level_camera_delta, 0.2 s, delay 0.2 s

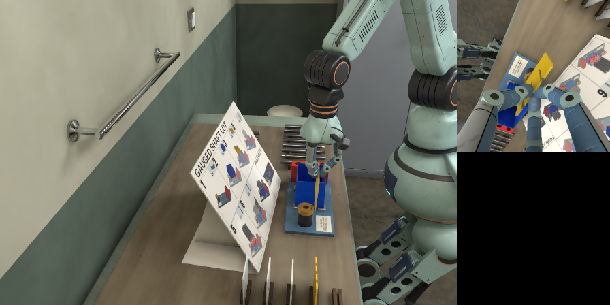R 199 536 889, -1 100 -1, -99 -1 17, 0, tips 0 -9 146, 6 5 146, -6 4 146. Base. Camera 750, -1 47 88, 100 3 0

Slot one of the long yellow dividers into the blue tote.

R502478615501500500502t500513492i484489488m515490489 B500500500
